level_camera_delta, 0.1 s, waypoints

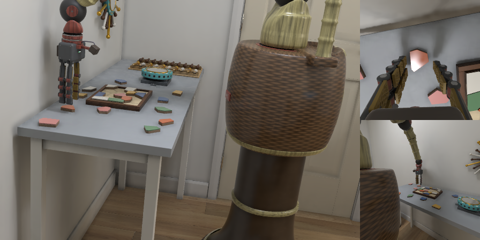R -322 407 1426, 0 100 0, 26 0 96, 52. Base. Camera 457, 3 30 95, 99 -10 0

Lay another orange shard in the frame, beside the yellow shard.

R499513499500501500500 B501499500
